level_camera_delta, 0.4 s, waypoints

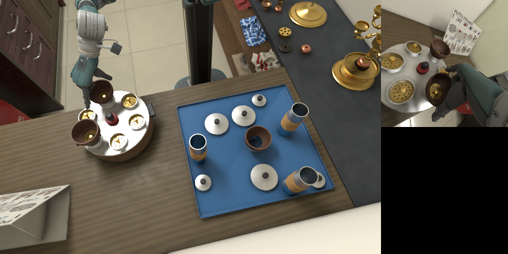R -354 654 450, 0 100 -1, -52 -1 -85, 82, tips 11 -19 120, 22 110 122, 7 45 62, -10 43 56, -22 42 51. Base. Camera 811, -5 90 43, 100 5 0

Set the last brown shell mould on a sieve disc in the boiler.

R502482499t500500500i500504498m500500501r500499500l500500500 B500500500
